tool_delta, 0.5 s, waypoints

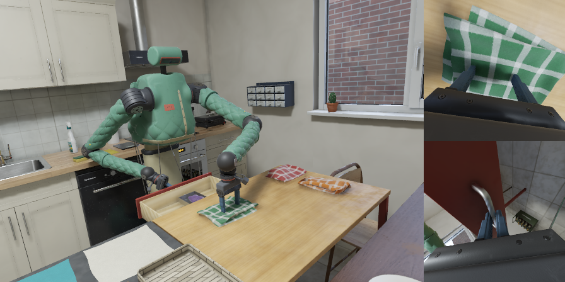R -286 659 1544, 81 52 -29, -37 82 44, 10. L 36 561 1102, 1 100 0, -74 1 -67, 80. Base. Camera 707, -2 23 97, 100 8 0

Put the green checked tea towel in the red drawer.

R500500500500500500490 L488519503499500535500 B500500500
